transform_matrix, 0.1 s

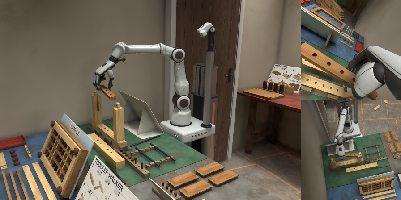R 612 -153 1118, -4 1 -100, 99 -15 -4, 33, tips 22 40 176, 34 94 178, 9 94 177, -15 60 80, -31 60 72. Base. Camera 1351 1583 1595, -52 -81 -29, -84 54 0
matrix: 0.153 0.988 -0.036 0.612 0.988 -0.152 0.010 -0.153 0.005 -0.037 -0.999 1.118; gripper: 0.033; thumb: 0.022 0.040 0.176; index: 0.034 0.094 0.178; middle: 0.009 0.094 0.177; ring: -0.015 0.060 0.080; little: -0.031 0.060 0.072
base: 0.000 0.000 0.000

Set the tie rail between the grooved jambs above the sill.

matrix: 0.013 1.000 0.006 0.618 1.000 -0.013 -0.003 -0.157 -0.003 0.006 -1.000 1.111; gripper: 0.019; thumb: 0.027 0.080 0.161; index: 0.031 0.072 0.171; middle: 0.008 0.075 0.169; ring: -0.015 0.061 0.079
